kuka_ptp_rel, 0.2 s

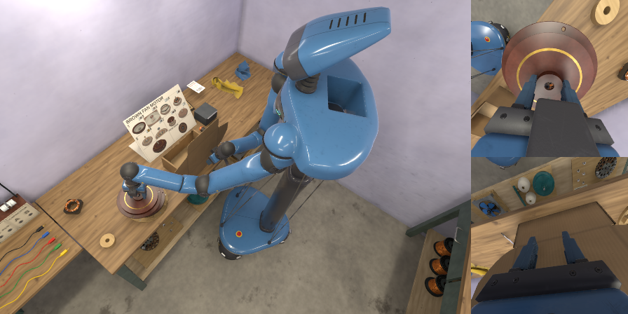R joints -53 -2 120 -28 -113 74, 354 -9 152, 36 -23 -90, 54 84 0, 50. L joints 9 39 73 0 -110 90, 646 310 201, 4 1 -100, 99 16 4, 51. Torso joints 758. Base. Camera 222 782 1380, 0 -56 -83, -98 -17 11

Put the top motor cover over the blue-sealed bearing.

R: PTP_REL {A1 -0.06, A2 0.04, A3 -0.05, A4 -0.03, A5 -0.03, A6 0.04}
L: PTP_REL {A1 -3.21, A2 1.56, A3 -3.85, A4 0.13, A5 0.82, A6 2.44}
L: GRIP(40.7)
